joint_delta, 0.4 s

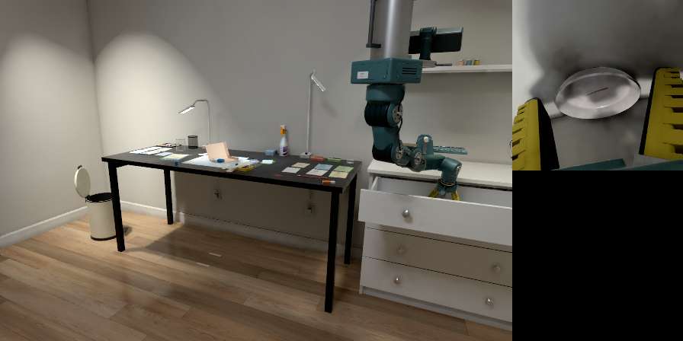R joints -8 20 41 24 15 -61 -33, 584 74 668, 38 28 -88, -59 80 0, 92. Torso joints 261. Base. Camera -985 -842 1219, 46 85 -24, 88 -47 0

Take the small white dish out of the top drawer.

R499516481491501512499460
